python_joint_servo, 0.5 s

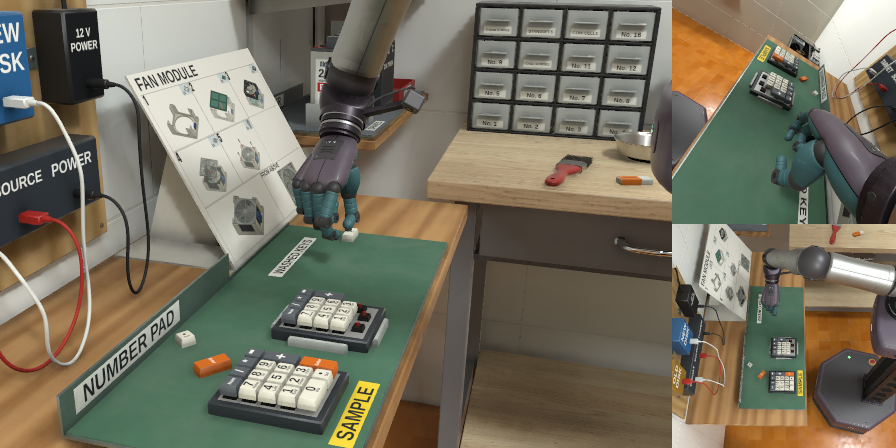R joints -8 77 -40 74 -105 -82 35, 536 -33 58, -12 -2 -99, -5 100 -1, 14, tips 17 27 107, 17 68 108, 6 43 74, -10 40 66, -21 39 60. Torso joints 861. Base. Camera 106 791 398, 44 -83 -33, -88 -47 1
arm.servo_j([-0.144, 1.344, -0.696, 1.293, -1.841, -1.429, 0.609])
arm.gripper.move(0.014)
arm.move_thumb(0.017, 0.027, 0.107)
arm.move_index(0.017, 0.068, 0.108)
arm.move_middle(0.006, 0.043, 0.074)
arm.move_ring(-0.010, 0.040, 0.066)
arm.move_little(-0.021, 0.039, 0.060)
torso.move(0.861)
base.move(0.000, 0.000, 0.000)

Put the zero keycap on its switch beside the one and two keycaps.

arm.servo_j([0.053, 1.307, -0.646, 1.425, -1.446, -1.209, 0.998])
arm.move_ring(-0.010, 0.040, 0.065)
arm.move_little(-0.021, 0.039, 0.059)
